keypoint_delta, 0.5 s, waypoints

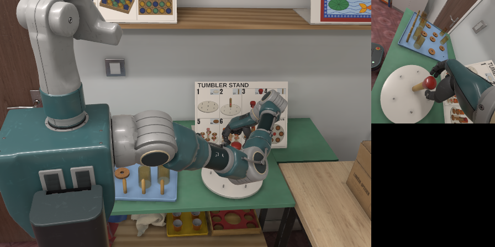R 221 797 1040, 0 100 -2, -95 1 32, 46, tips 15 17 124, 24 77 126, 7 77 125, -10 40 66, -21 39 60. Base. Camera 1867, 2 56 83, 100 -4 0

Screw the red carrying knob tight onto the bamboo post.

R501499498504499501495499501t500500500i500500500m500500500r500500499l500500500 B500500500
